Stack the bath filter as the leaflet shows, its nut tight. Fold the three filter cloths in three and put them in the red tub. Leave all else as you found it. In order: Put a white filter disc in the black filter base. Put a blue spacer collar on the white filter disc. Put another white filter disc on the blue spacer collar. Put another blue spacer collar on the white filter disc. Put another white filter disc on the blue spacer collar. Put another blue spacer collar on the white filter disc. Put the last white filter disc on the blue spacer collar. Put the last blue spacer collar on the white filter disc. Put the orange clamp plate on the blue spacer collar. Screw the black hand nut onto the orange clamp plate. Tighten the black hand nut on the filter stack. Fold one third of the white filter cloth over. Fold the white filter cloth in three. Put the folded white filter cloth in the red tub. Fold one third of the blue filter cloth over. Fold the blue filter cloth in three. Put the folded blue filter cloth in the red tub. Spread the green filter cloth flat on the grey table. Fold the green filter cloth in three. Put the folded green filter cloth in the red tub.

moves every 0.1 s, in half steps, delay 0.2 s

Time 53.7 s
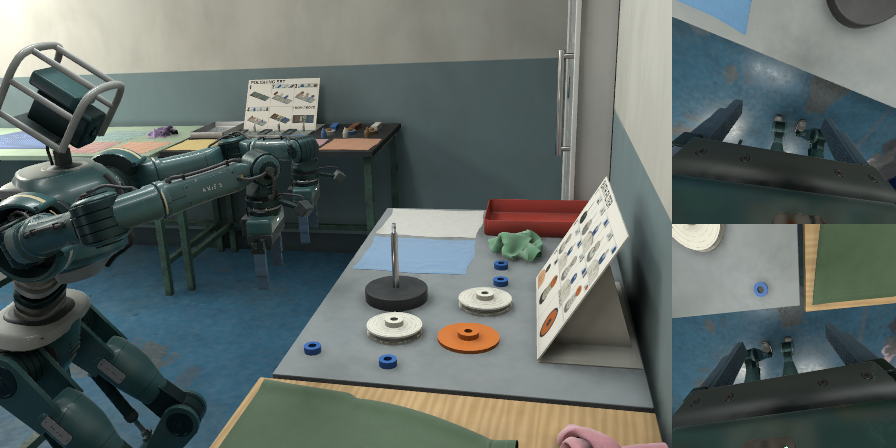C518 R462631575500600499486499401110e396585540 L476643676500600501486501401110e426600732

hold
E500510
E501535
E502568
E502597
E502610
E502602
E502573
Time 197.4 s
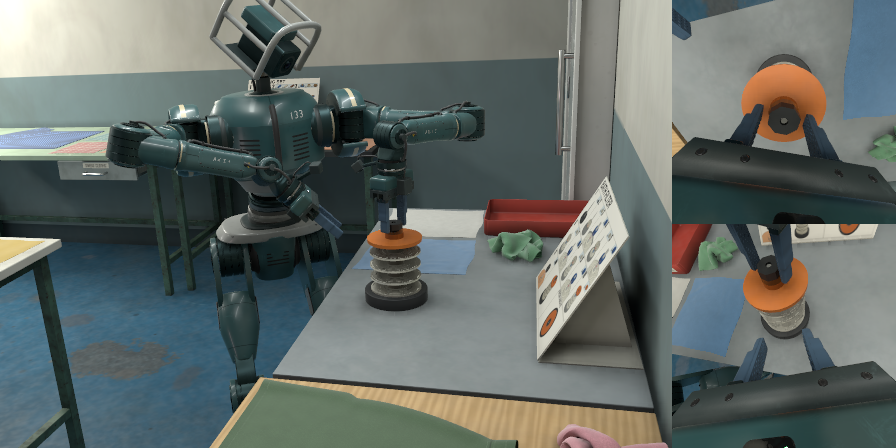C518 R495633643570571505506500400050e388570621 L527632646501600500563500578056e579580699

Le496464500
hold
hold
hold
L500500500500482500500
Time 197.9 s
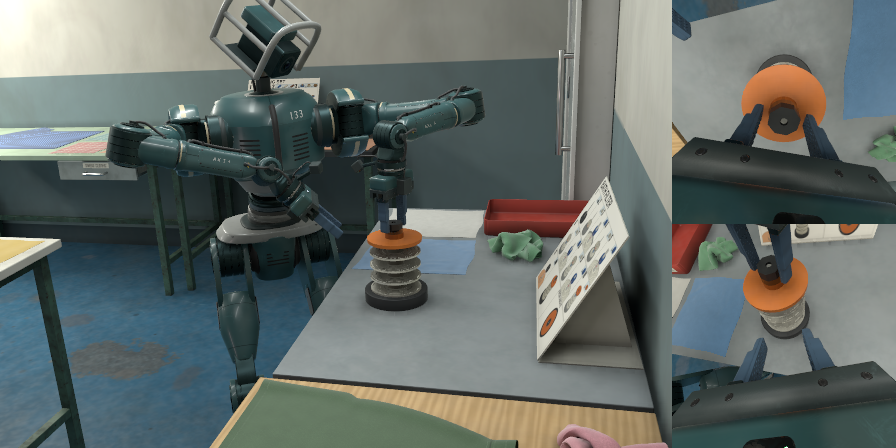C518 R495633643570571505506500400050e388570621 L527632646501600500563500578056e579573700

L500500500500462500500
L500500500500438500500
L500500500501420502500e497492499
L500500500501410502500
L500500500500408500500
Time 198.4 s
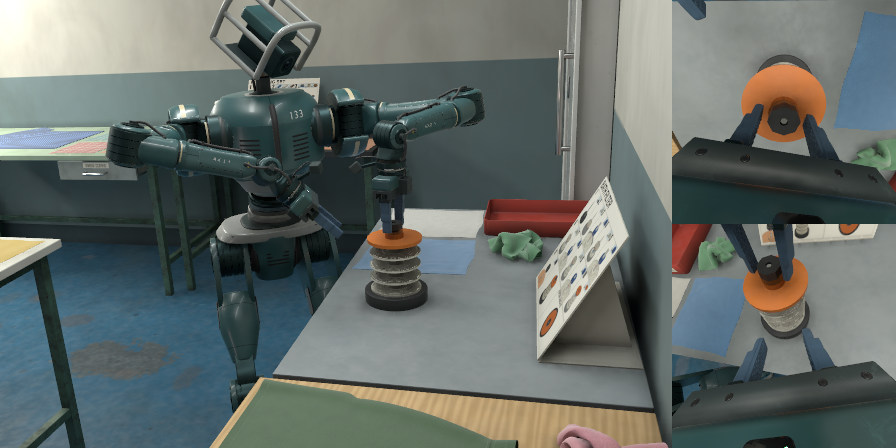C518 R495633643570571505506500400050e388570621 L527632646501600500542500591056e579574700

L500500500502410499500
L500500500502410499500e499494498
L500500500500410500500
L500500500500410500500
L499500498501410502500e500496500
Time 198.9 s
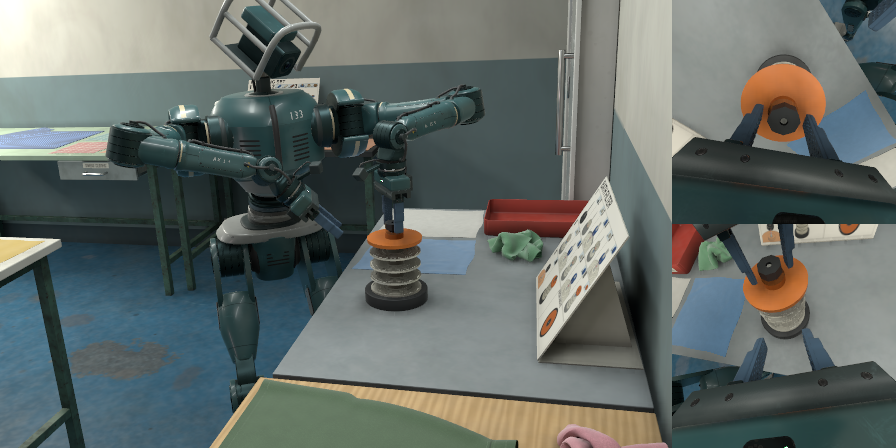C518 R495633643570571505506501400050e388570621 L527632646501600500455500589056e579572700

L499500498501410502500
L500500500500410500500
L500500500500410500500e498492501
L500500500500410500500
L500500500502410499500
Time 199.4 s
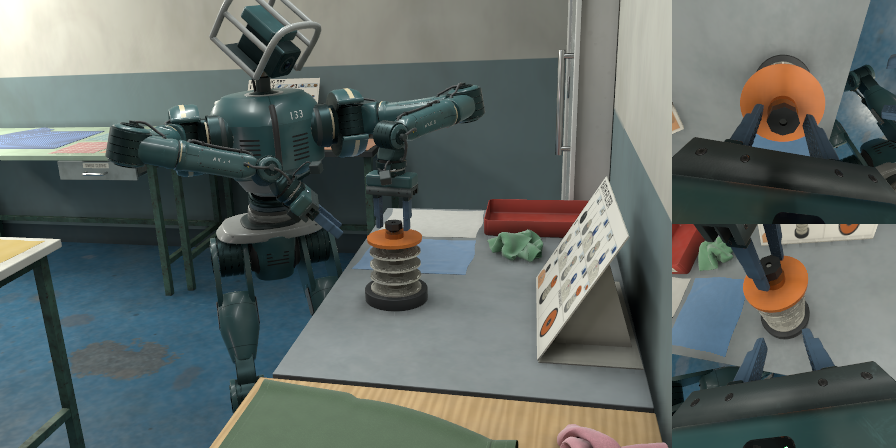C518 R495633643570571505506500400050e388570621 L527632645500600500404500528056e579571700

L500500500502408499500
L500500500500410500500e501494502
L500500500500410500500
L500500500500410500500
L500500500500410500500e498494501
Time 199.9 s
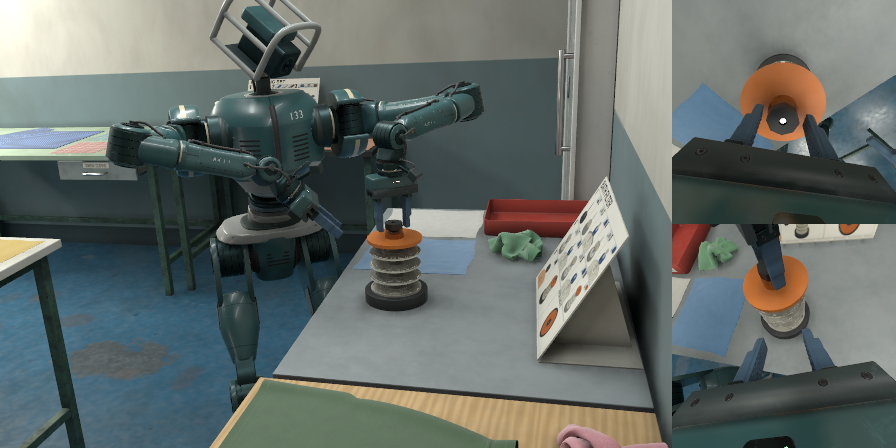C518 R495633643570571505506500400050e388569621 L527632645501600500414501450056e578570699

L500500500500410500500
L499500498500410500500
L499500498501412502500
L500500500501426502500e498492501
L500500500500448500500
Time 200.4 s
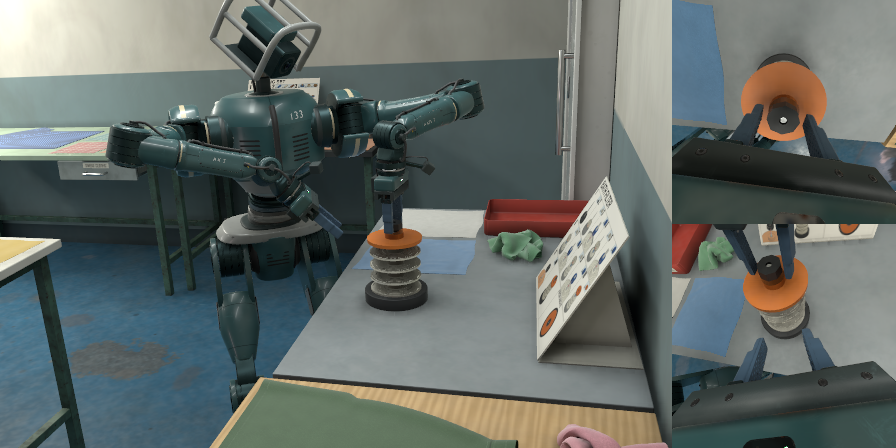C518 R495633643570571505506500400050e388570621 L527632645501600500477500403056e578569699

L500500500499472498500
L500500500500490500500
hold
L500500500500500500460
L500500500500500500460
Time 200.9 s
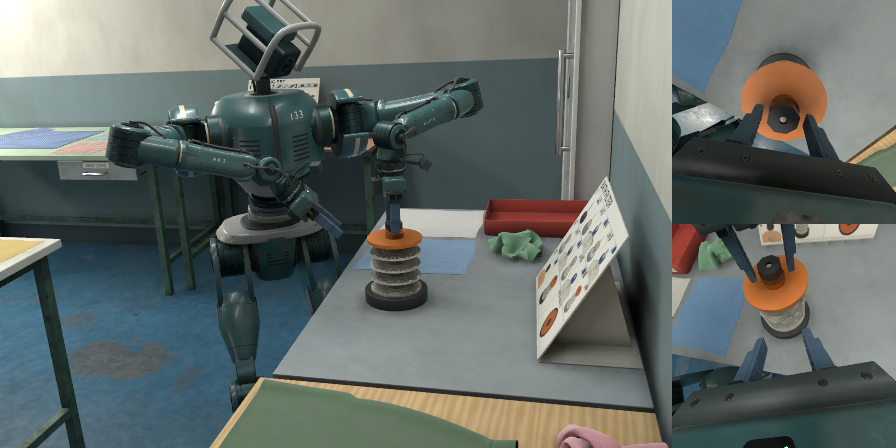C518 R495633643570571505506500400050e388570621 L527632645500600500510500401056e578568700

L500500500500500500460
L500500500500500500460
L501500497500500500490
L501500497500500500490
L501500497500500500490
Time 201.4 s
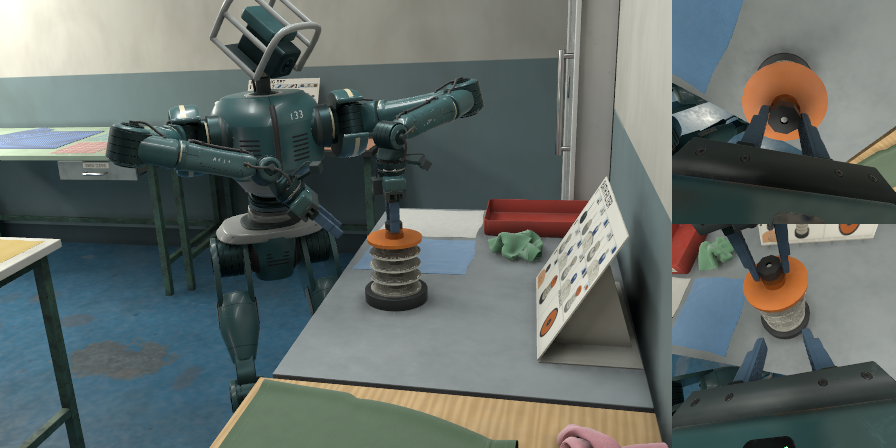C518 R495633643570571505506500400050e388570621 L527632646500600501510501401040e578568699

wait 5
L501500497500518500500
L501500497498538501500
L501500497498560501500
L501500497497576499500
L501500497497584499500e500500500
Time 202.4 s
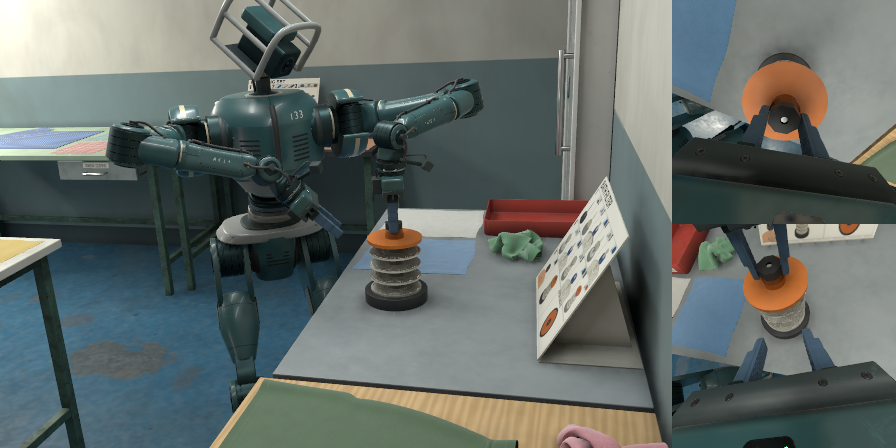C518 R495633643570571505506500400050e388570621 L527632646500600501486501401040e578569699

L501500497498586501500
L501500497498586501500
L500500496498586501500
L500500496498586501500
L500500496498588501500e501500502
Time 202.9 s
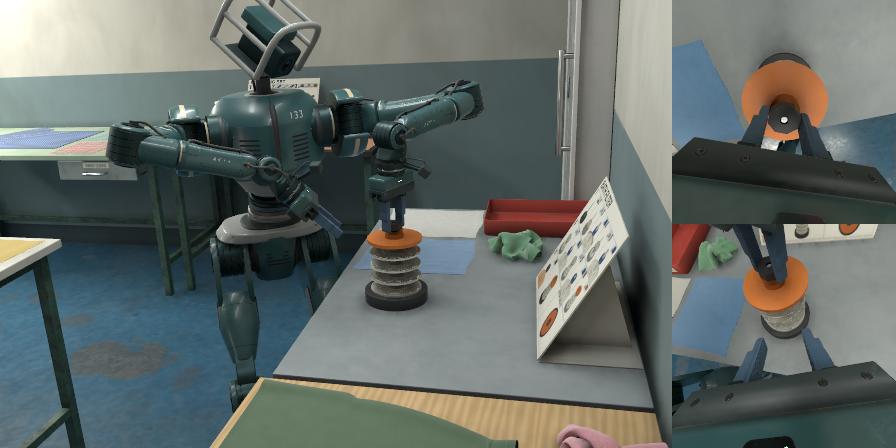C518 R495633643570571505506500400050e388570621 L527632646501600501422501437040e578570699

L500500496498588501500
L500500496498586501500
L500500496497586502500
L497500495498588501500e503504501
L497500495499588503500
